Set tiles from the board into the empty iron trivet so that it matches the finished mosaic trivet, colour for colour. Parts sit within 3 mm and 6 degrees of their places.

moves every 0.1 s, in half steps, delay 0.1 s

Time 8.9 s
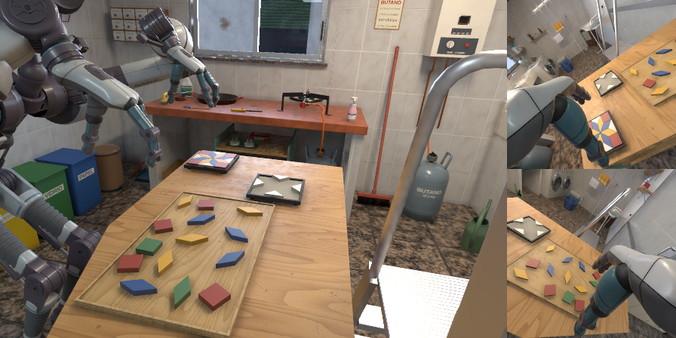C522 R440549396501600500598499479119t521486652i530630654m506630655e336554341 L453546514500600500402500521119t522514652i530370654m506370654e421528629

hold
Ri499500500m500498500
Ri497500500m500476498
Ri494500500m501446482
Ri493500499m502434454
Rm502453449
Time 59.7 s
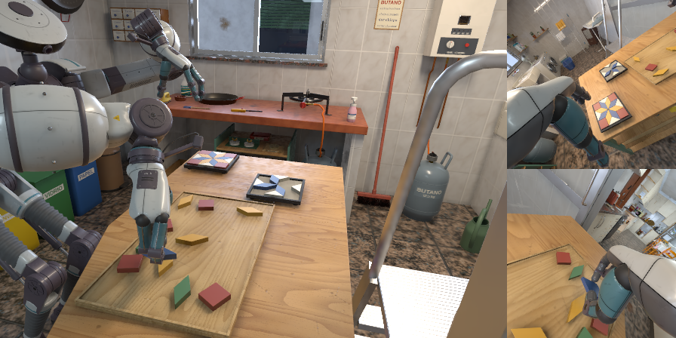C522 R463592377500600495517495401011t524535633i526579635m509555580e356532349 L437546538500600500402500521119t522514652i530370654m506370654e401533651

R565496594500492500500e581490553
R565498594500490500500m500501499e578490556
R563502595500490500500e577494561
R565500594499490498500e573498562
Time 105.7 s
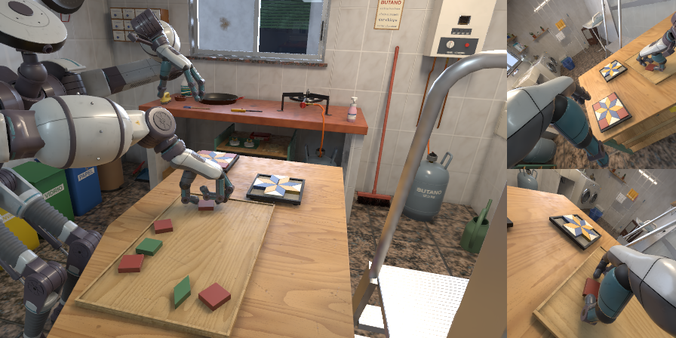C522 R474604444503600500600497502023t524528633i525589634m509555591e369535357 L437546538500600500402500521119t522514652i530370654m506370654e401532651

Ri501496501
Rt500503500i501495500
Rt500499499i500499499
Rt500502498i500496498m500500498
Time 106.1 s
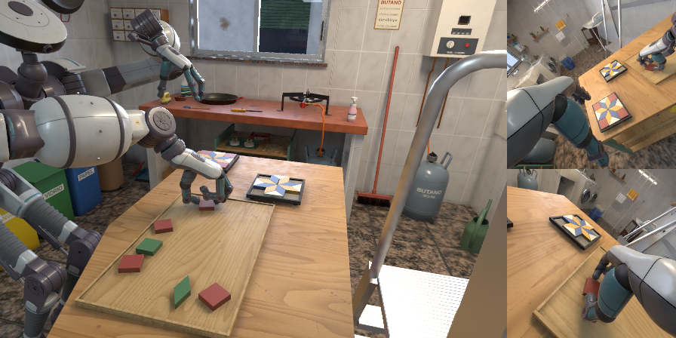C522 R474604444503600500600497502020t524530634i526585636m509555593e369535357 L437546538500600500402500521119t522514652i530370654m506370654e401532651

Rt500503498m500499496
Rt500506499i500495499
Ri501493498m500500496
Rt500506498m500500496
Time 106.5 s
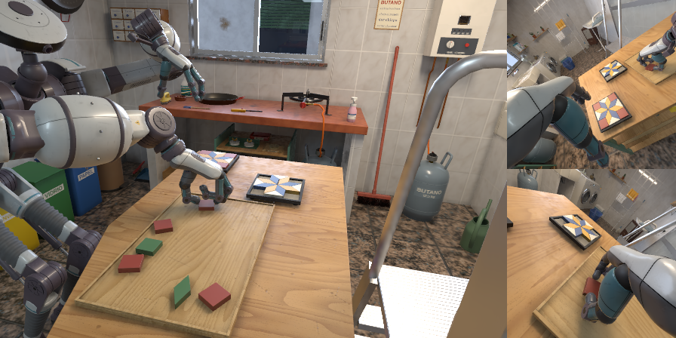C522 R474604444503600500600497502019t525530633i525586635m509554589e369535357 L437546538500600500402500521119t522514652i530370654m506370654e401532651

Rt500507498i501492497m500500496
Rt500508498i501491497m500500496
R500498500
R500486500i502490496m500500496
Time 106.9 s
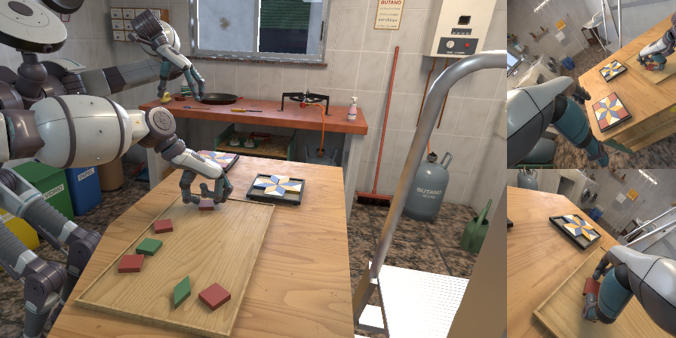C522 R474604444503600500600497502020t524530634i525585636m509554584e369535357 L437546538500600500402500521119t522514652i530370654m506370654e401532651

R503468501
R516454511500502500500e513474515
R538450525500506500500t500509497i501491497m500501498e533466531
R560460541500510500500
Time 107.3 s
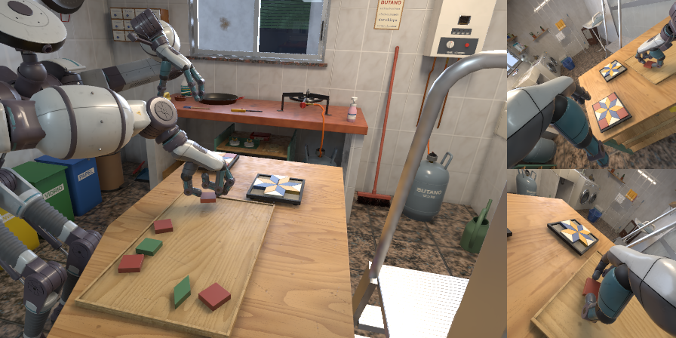C522 R476597445503600500600497501020t524529634i526585635m509554581e370533358 L437546537500600500402500521119t522514652i530370654m506370654e401532651

R576478551498514501500
R583490554498518501500
R583500553499522498500e576490578
R576504551499522498500e570494578
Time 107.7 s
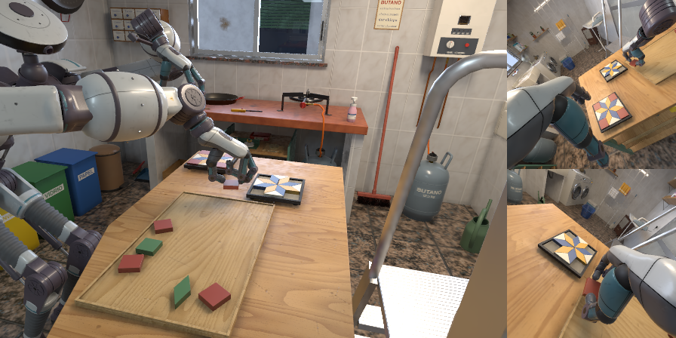C522 R492592455502600500599498489020t524530634i525585636m509555579e384529370 L438546538500600500402500521119t522514652i530370654m506370654e401533651

R568508545499522498500e563498576
R557518538499518498500
R546522529499514496500
R527524516499508496500
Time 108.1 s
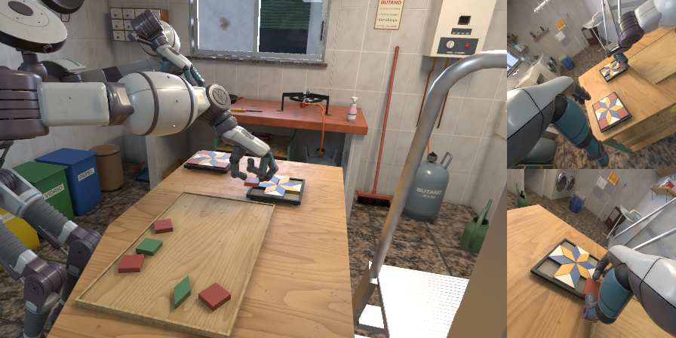C522 R506595464502600499597498475020t524530634i525585636m509555579e398528386 L437547538500600500402500521119t522514652i530370654m506370654e401532651

R511524507499504498500
R502514499
hold
R500500500499500498500
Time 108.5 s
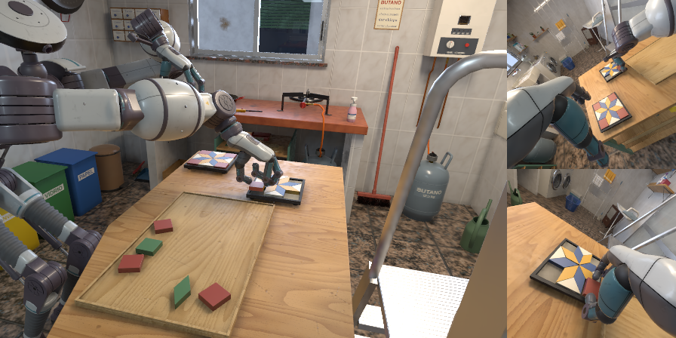C522 R509598465503600499596497472020t524530634i525585636m509555579e401531390 L437546538500600500402500521119t522514652i530370654m506370654e401532651

hold
hold
hold
R501502497500502500500
R501504497503504501500
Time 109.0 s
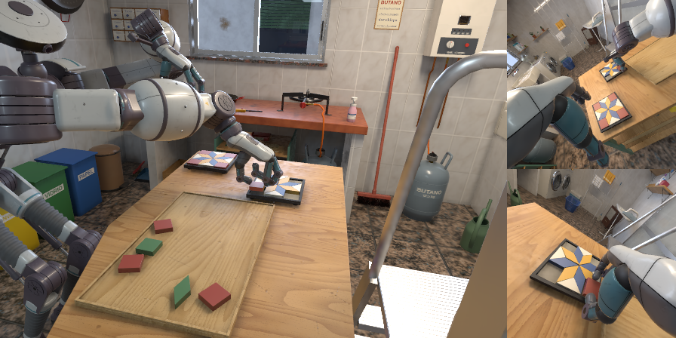C522 R509599466503600499596496472020t524530634i525585636m509555579e401531390 L437546538500600500402500521119t522514652i530370654m506370654e401532651

R502506499
R502508499
R503508501
R503506503
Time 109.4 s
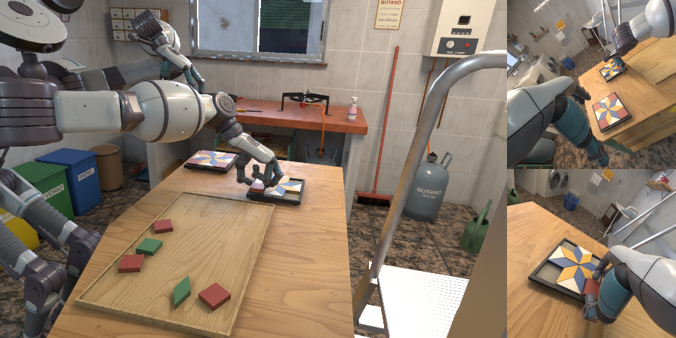C522 R509600465503600500596497471020t524530634i525585636m509555579e402532390 L437546538500600500402500521119t522514652i530370654m506370654e401532651

R501506504
R501508502
hold
hold
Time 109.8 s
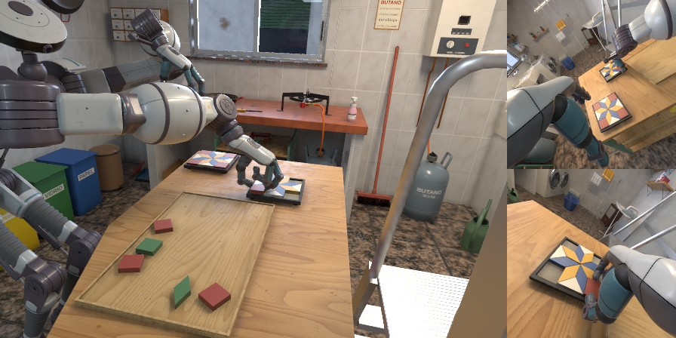C522 R509601466503600500596497471020t524530634i525585636m509555579e402533390 L437546538500600500402500521119t522514652i530370654m506370654e401532651

hold
Rt501505498i501495498
Rt500501500i500499500
Rt500499500i500501500
hold
Rt500498500i500502500
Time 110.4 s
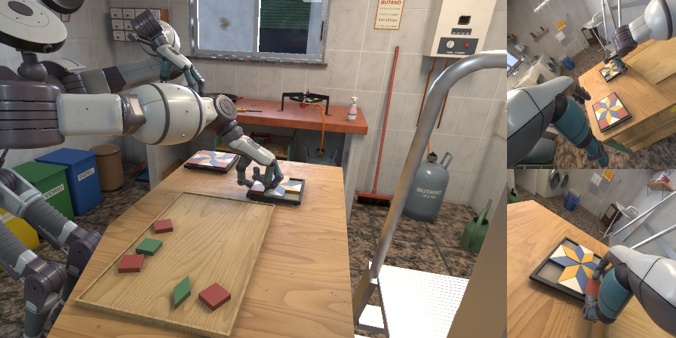C522 R510601466503600500596497471020t524529634i525585636m509555579e402533390 L437546538500600500402500521119t522514652i530370654m506370654e401532651

Rt500498500i500502500
Rt500498500i499503500
Ri499503500
R497492497t500498500i499505500e497490499
R491478491500498500500t500497500i499506500m500499506e491480491
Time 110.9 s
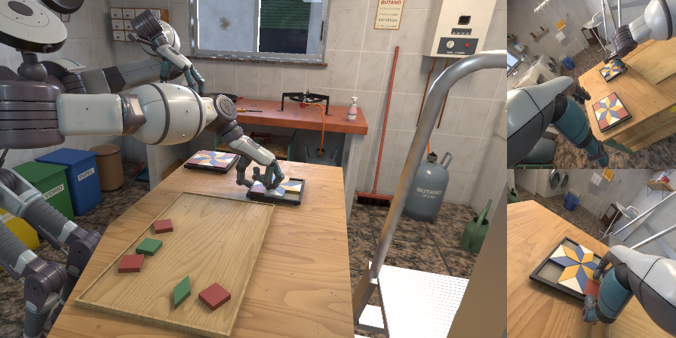C522 R509601466503600500596497471025t524526634i525589635m509555579e402533390 L437546538500600500402500521119t522514652i530370654m506370654e401532651

R475466477500494500500i500504500m500498509
R452470457500488500500t500499499i500501499m500499509
R434474440500482500500m500500507
R422488429500478500500i500499500m500501505e422494410
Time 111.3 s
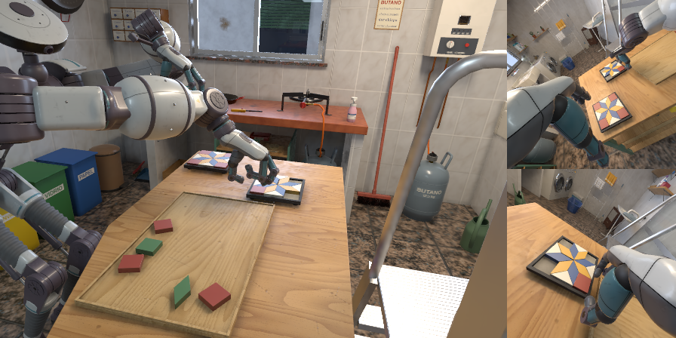C522 R504596461503600499597497475029t524524634i525593635m509553588e397529384 L438547538500600500402500521119t522514652i530370654m506370654e401533651

R418494426501476502500e413500409
R418496426501476502500e408504413
R418502426501476502500e406510420
R418500426501476502500
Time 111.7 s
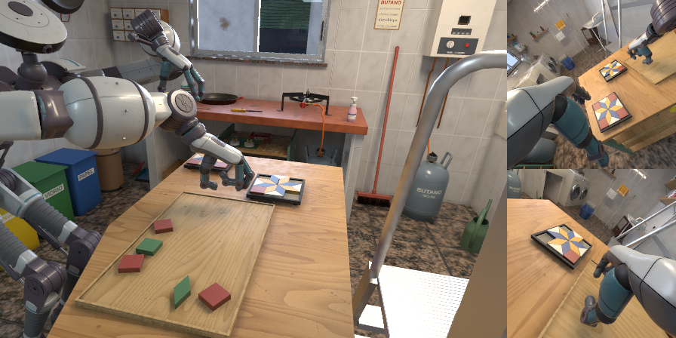C522 R485594444504600499600496494029t524524633i524592635m509554592e379529365 L437546538500600500402500521119t522514652i530370654m506370654e401533651

R417502427501476504500
R417498427501476502500
R419500428501476502500e393516443
R424506430501476502500e393516449
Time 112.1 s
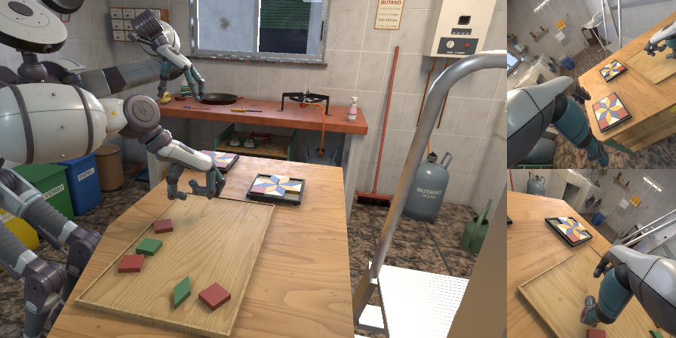C522 R467594429504600499599496511029t524524633i524592635m509554592e356533350 L437546538500600500402500521119t522514652i530370654m506370654e401533651

R434510440501478502500
R445518449501482504500
R461522465501486504500
R479526480501492502500
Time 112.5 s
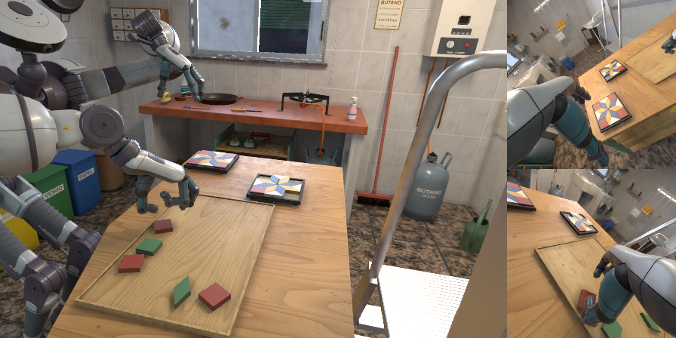C522 R454597417503600500597497526029t524524633i524592635m509554592e336537341 L437546538500600500402500521119t522514652i530370654m506370654e401533651

R491520491500496500500
R497512497
hold
hold
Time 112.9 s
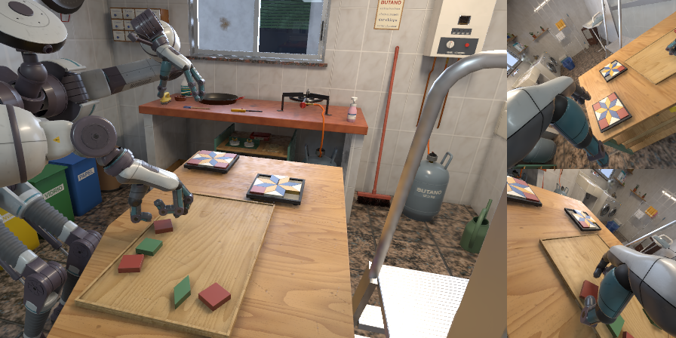C522 R452600416503600500596497529029t524524633i524592635m509554592e332540340 L437546538500600500402500521119t522514652i530370654m506370654e401532651

hold
R500506500501502502500
R502512499
R502516499
R500516500t500501500i500498500
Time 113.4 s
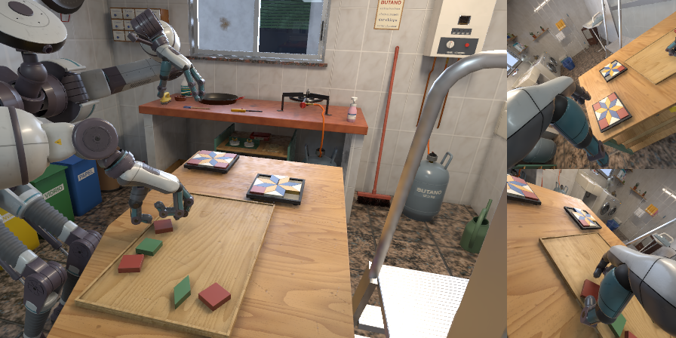C522 R452602416502600501596497528029t524524633i524592635m509554592e333540340 L437546538500600500402500521119t522514652i530370654m506370654e401532651

R498512501i500499500
R500506500t500503500i500496499m500500498
R500502500t500501500i500499500m500500501
Rt500501500m500500501
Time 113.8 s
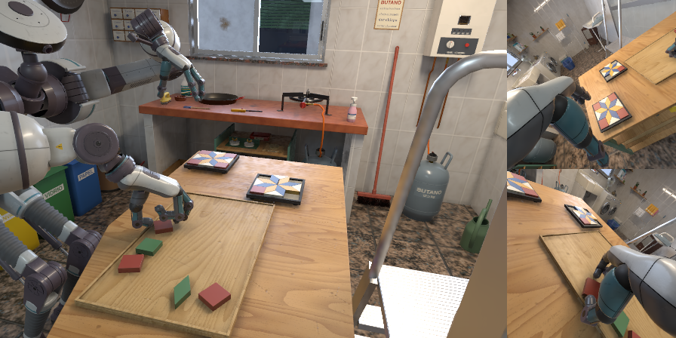C522 R452604416502600501596497528027t524525633i525590635m509554592e333541340 L437546538500600500402500521119t522514652i530370654m506370654e401532651

Rt500501500i500499500
Rt500505500i500495500
hold
Rt500504500i500495500
Rt500499500i500500501
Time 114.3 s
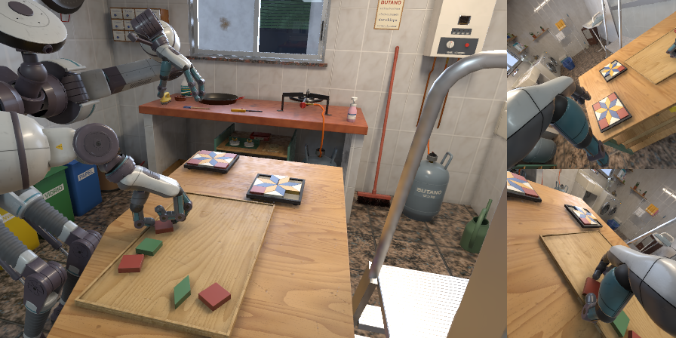C522 R452604416503600501596497528020t524530634i525586635m509554593e333541340 L437546538500600500402500521119t522514652i530370654m506370654e401532651

Rt500501499i500497499m500500499
Rt501504498i501494497m500499496
Rt501508498i502491497
Rm500500496
Rm500500496
Rt500508497m500500496
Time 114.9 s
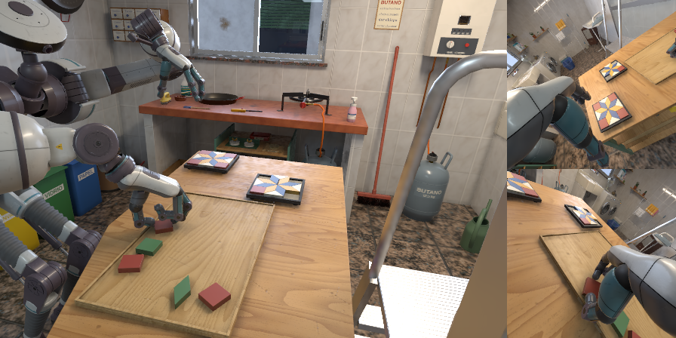C522 R452604416502600501596497528019t524530633i526585636m509554589e333541340 L437546538500600500402500521119t522514652i530370654m506370654e401532651

R500502500i501491496m500500496
hold
R500498500m500500496
R500484500e500488500
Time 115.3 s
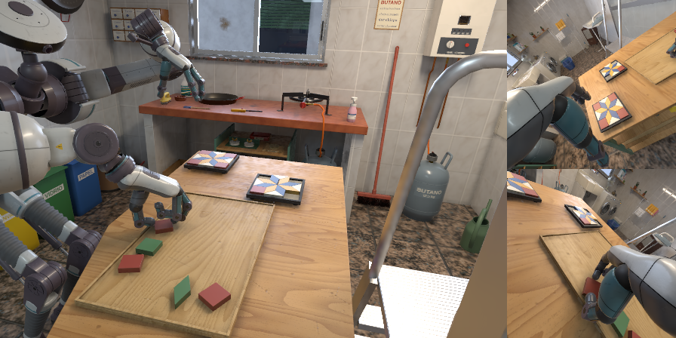C522 R452604416502600501596497528019t524530633i526585636m509554584e333541340 L437546538500600500402500521119t522514652i530370654m506370654e401532651

R505464503500502500500m500500497e503484503
R526450515500504500500m500501498e529476511
R549452528500506500500e555474520
R575462542500510500500m500502498e582470532
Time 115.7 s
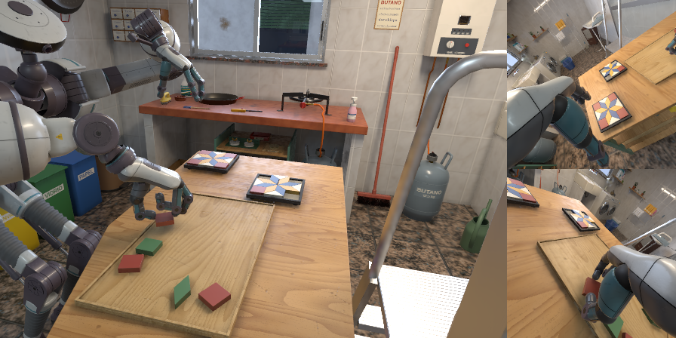C522 R454598417502600501596497526019t524530633i526585636m509554580e335538341 L437546537500600500402500521119t522514652i530370654m506370654e401532651

R589480551500514500500e599470543
R594492553499518498500
R593496551499520498500
R593500551499520498500
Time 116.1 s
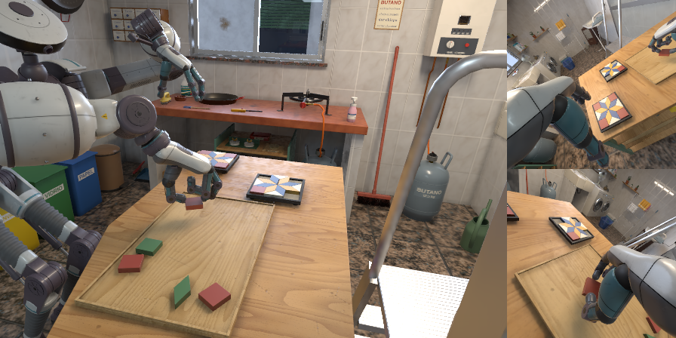C522 R471592426502600501599498517020t524530633i526585636m509556578e354532349 L438547538500600500402500521119t522514652i530370654m506370654e401533651

R595502553497520499500e597488565
R595502553497520497500e593482570
R595500553499520496500e587488572
R594498553499520496500e584496575
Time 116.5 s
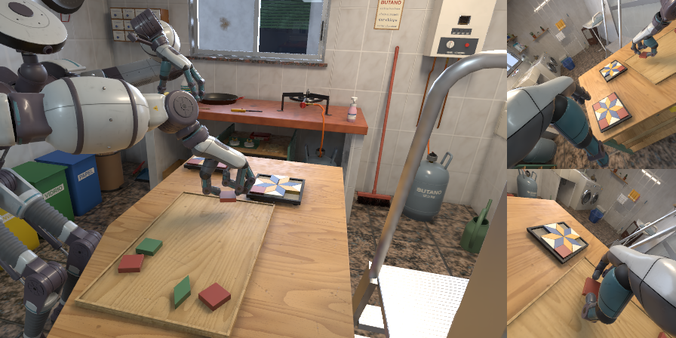C522 R491592437502600500600498502020t524530633i526585636m509556578e375530362 L437546537500600500402500521119t522514652i530370654m506370654e402533651

R593500551499520498500e585498584
R593502551499520498500e580498587
R593504551499520496500e574500589
R590506550497520497500e569508593
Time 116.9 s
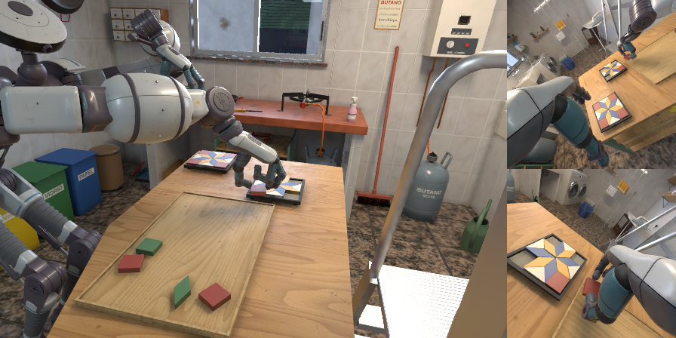C522 R511592448502600500599498488020t524530633i526585636m509556578e393529379 L437546538500600501402500521119t522514652i530370654m506370654e401532651

R583510546497520497500e563508593
R570514538499516496500
R556516530499514496500
R535522518
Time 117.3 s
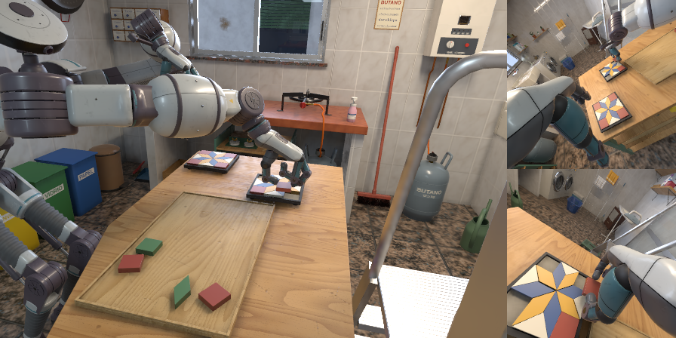C522 R529594457502600499597498475020t524530633i526585636m509556578e407531398 L438547538500600500402500521119t522514652i530370654m506370654e402533651

R517524507499504498500
R506516498499502498500
R500504500
R498500501499500498500
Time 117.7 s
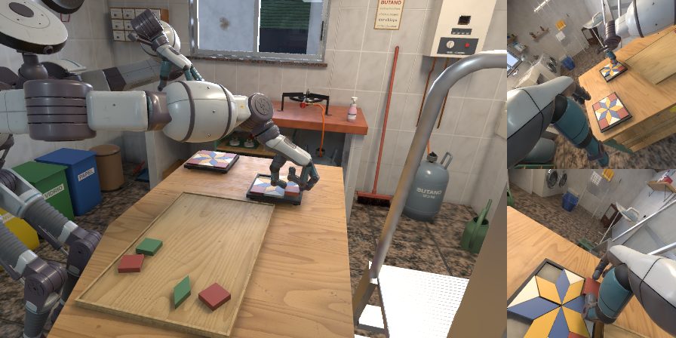C522 R534598460502600499595497470020t524530633i526585636m509556578e410534404 L437546538500600500402500521119t522514652i530370654m506370654e401533651

R500500500
hold
R502502499
R501504497499500498500
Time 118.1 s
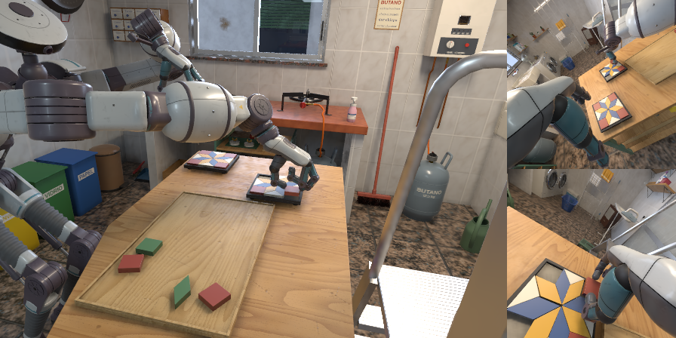C522 R534598460503600499595497470020t524530633i526585636m509556578e410534404 L437546538500600500402500521119t522514652i530370654m506370654e401533651

R501506497
R500506500
R499506503
R497508505
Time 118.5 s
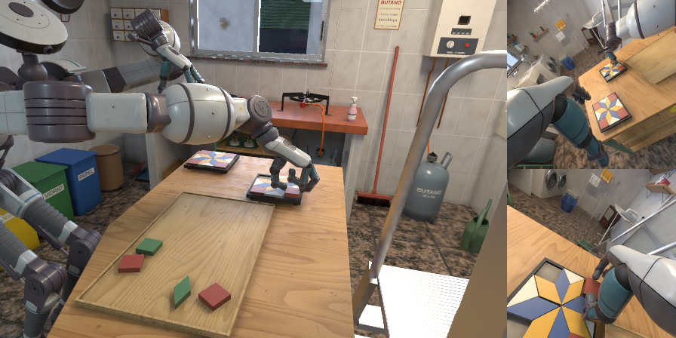C522 R534600459504600498595496470020t524530633i526585636m509556578e410535404 L437546538500600500402500521119t522514652i530370654m506370654e401533651

R497508503
R498508501
hold
R500502500
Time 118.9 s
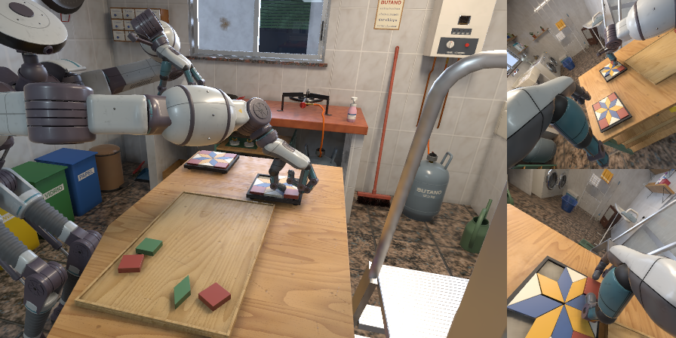C522 R534601460504600498595496470020t524530633i526585636m509556578e410535404 L437546538500600500402500521119t522514652i530370654m506370654e401533651

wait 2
Rt500504499i500495499
Rt501500500i500499500
Rt500499500i500501500
hold
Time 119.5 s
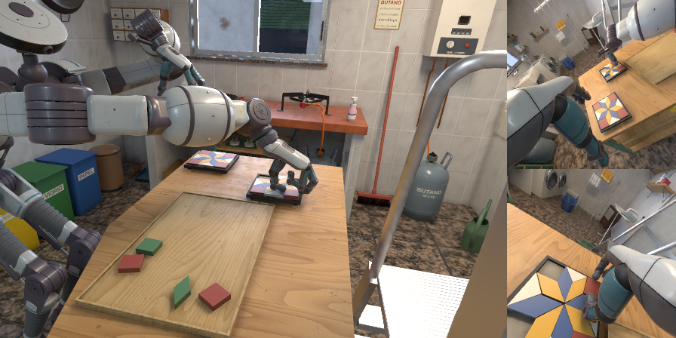C522 R534601460504600498595496470020t524530634i525585636m509556578e410536404 L437546538500600500402500521119t522514652i530370654m506370654e401533651

Rt500498500i500502500
Rt500498500i500502500
Rt500498500i500502500
hold
R499494496t500497500i500503500
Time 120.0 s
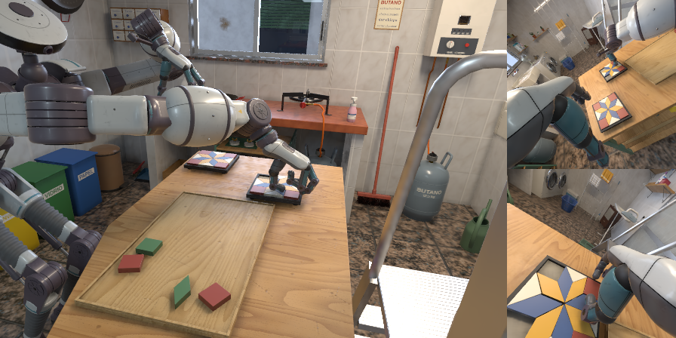C522 R534601460504600498595496470024t524527633i525588636m509556578e410536404 L437546538500600500402500521119t522514652i530370654m506370654e401533651

R496478489500502500500t500496500i499504500m500499506e494482494
R487468468500504500500t500498500i499503499m500499507e487476479
R475466445502508499500m500500507e472476454
R465480421500512500500m500500507e463484439
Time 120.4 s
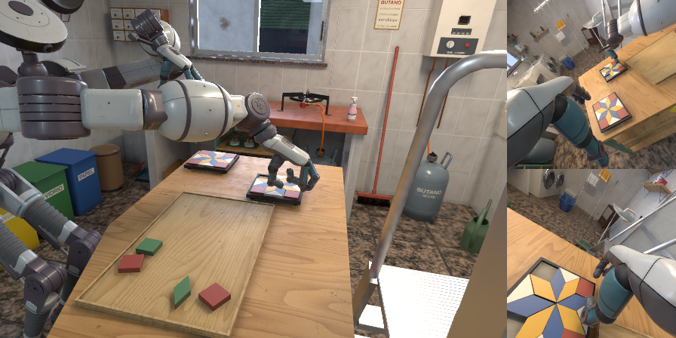C522 R532597456504600498595496468029t524524633i525592635m509555584e409532402 L437546538500600500402500521119t522514652i530370654m506370654e401532651

R462488405501514502500m500500507e459488434
R461492401501514502500m500499506e455488433
R459498402501514502500e453494435
R457498403501514502500e452494438
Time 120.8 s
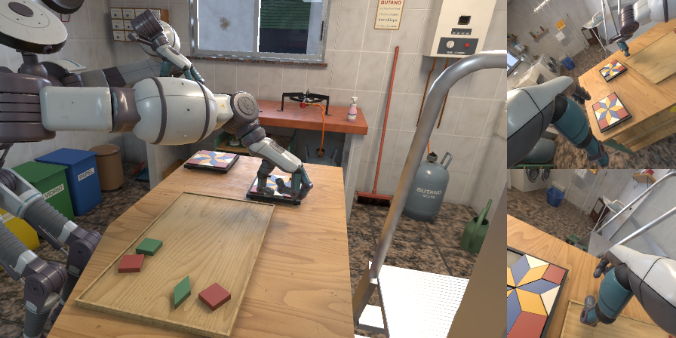C522 R524594436504600498591496459028t524524633i525592635m509554592e400530388 L437546537500600500402500521119t522514652i530370654m506370654e401533651

R457500403499516503500e451498441
R459500402498516501500e452500444
R461500401500514500500e453498448
R458500400501514502500e449502447
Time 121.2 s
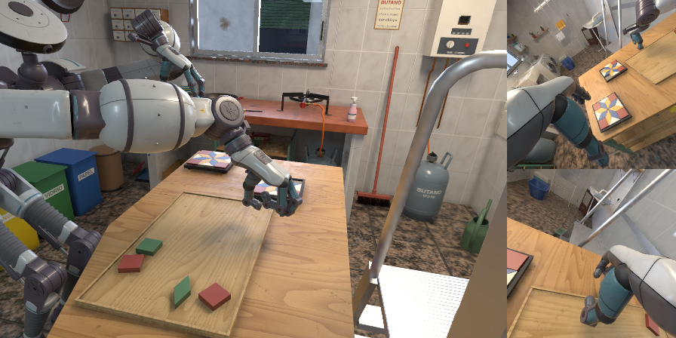C522 R514594415504600498586495449028t524524633i525592635m509554593e389529375 L437546538500600500402500521119t522514652i530370654m506370654e401533651

R459500402501516502500e451500453
R460500404499516503500e449502456
R460498404499514503500e450504458
R457500403499514503500e448506458
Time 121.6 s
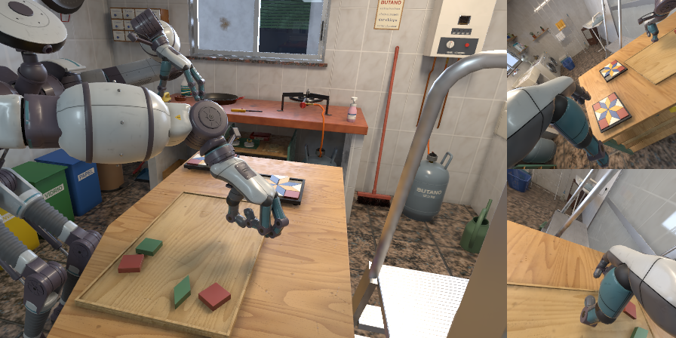C522 R505594395503600498580496440028t524524633i525592635m509554593e378529364 L437546538500600500402500521119t522514652i530370654m506370654e401532651

R459498402500516500500e449502462
R460502404500516500500e451500466
R461506410500514500500
R467510420498514501500
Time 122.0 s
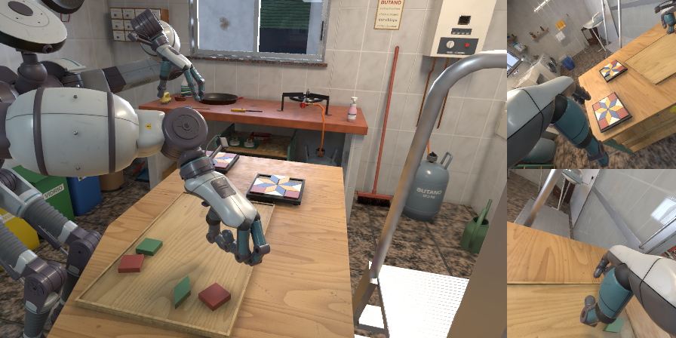C522 R496594374503600498573496431028t524524633i525592635m509554593e367530356 L437546538500600500402500521119t522514652i530370654m506370654e401532651

R472518435499512503500
R481520456501508502500
R489524474500504500500e489506493
R496520489
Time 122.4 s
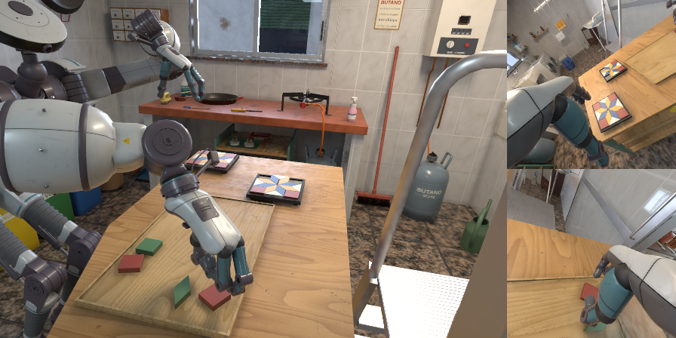C522 R491598362502600498567497426028t524524633i525592635m509554593e360533352 L437546538500600500402500521119t522514652i530370654m506370654e401532651

hold
hold
hold
hold
R498508501500502500500
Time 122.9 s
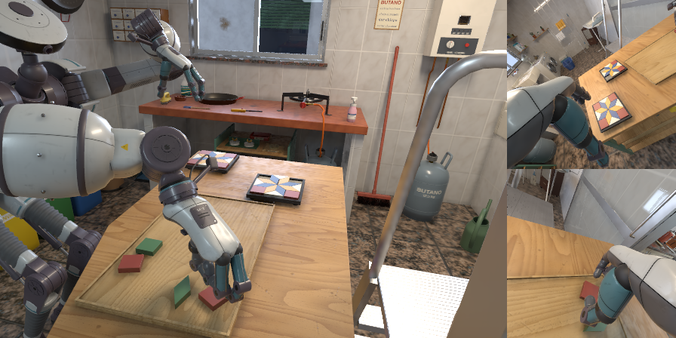C522 R490600361502600497567497426028t524524633i525592635m509554593e359533351 L437546538500600500402500521119t522514652i530370654m506370654e401533651

R497514499
R497518499501502502500
R500516500t500502500i500498500
R501512502
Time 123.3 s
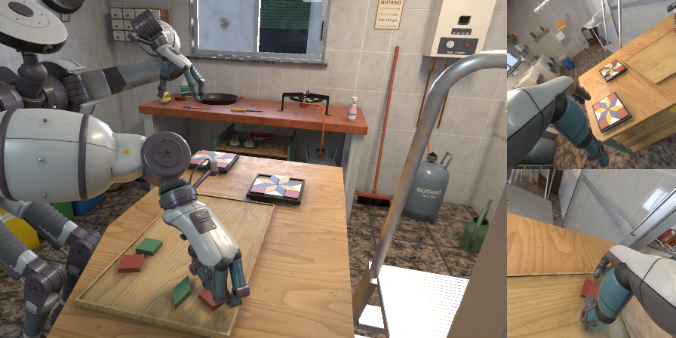C522 R490602361501600497566497425028t524524633i525592635m509554593e360534351 L437546538500600500402500521119t522514652i530370654m506370654e401533651

R500508500i500499500
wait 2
Rt500502500i500498500
Rt500505500i501495500
hold
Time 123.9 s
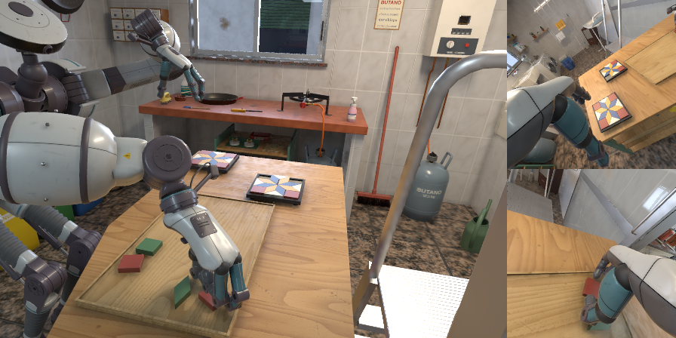C522 R490604361501600497566497425025t524526633i525590635m509554593e360535351 L437546538500600500402500521119t522514652i530370654m506370654e401533651

Rt500504500i501495500
Rt500498500i499500500
Rt500501499i500497499m500500499
Rt500504498i501494498m500499496
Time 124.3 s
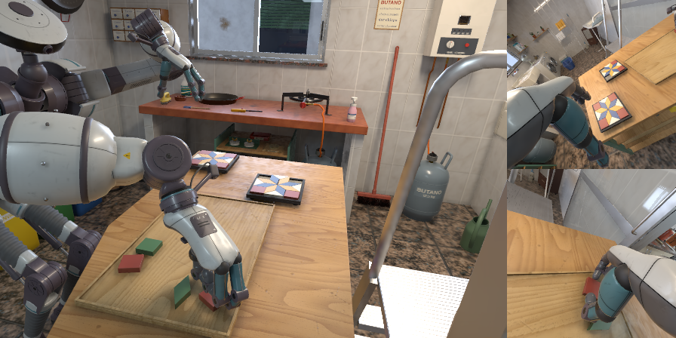C522 R490604361501600497566497425020t524530634i525586635m509554593e360535351 L437546538500600500402500521119t522514652i530370654m506370654e401533651

Rt500508497i501492497
Rm500500496
Ri501491497m500500496
Rm500500496
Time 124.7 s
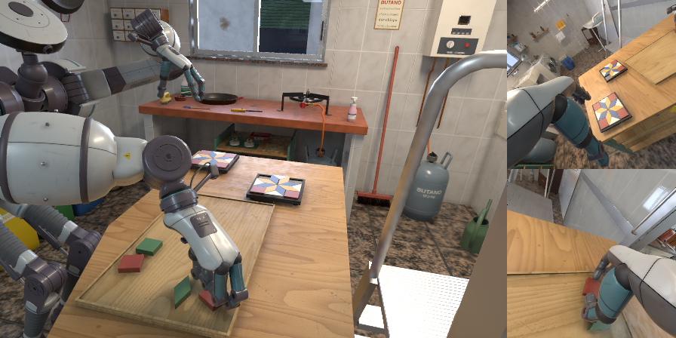C522 R490604361501600497566497425019t524530633i525585635m509554589e360535351 L437546538500600500402500521119t522514652i530370654m506370654e401533651

Rm500500496
Rt501508498m500500496
R500498500
R500482500m500500496
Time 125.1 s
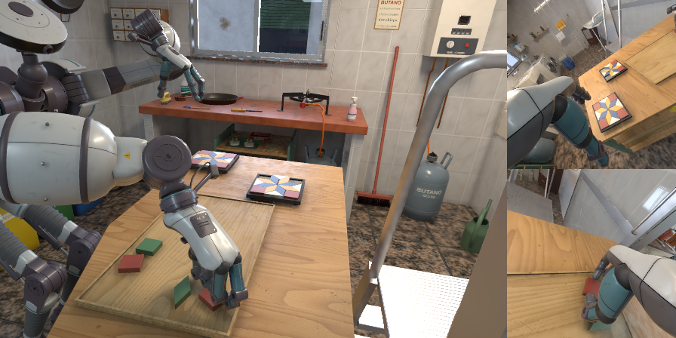C522 R490604361501600497566497425019t524530633i525585635m509554583e360535351 L437546538500600500402500521119t522514652i530370654m506370654e401533651

R502464506
R506450532499498498500e509474509
R510448562500496500500t500509497m500502499e516468516
R516460587500492500500e528474522
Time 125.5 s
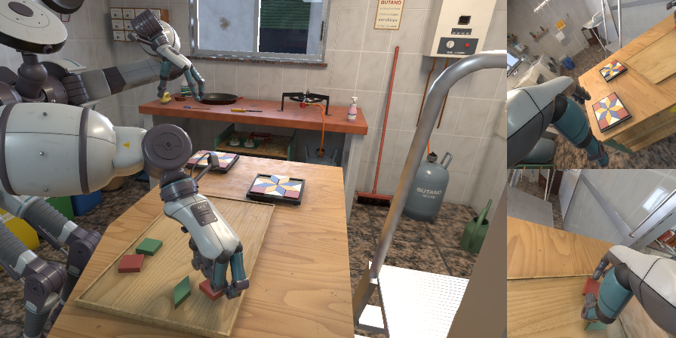C522 R490598363502600498567497426019t525530634i525585635m509554580e360533352 L437546537500600500402500521119t522514652i530370654m506370654e401533651

R517482602500490500500e538488525
R519492608500488500500e544490530
R520498609500486500500e542490530
R520500609500486500500e545492534
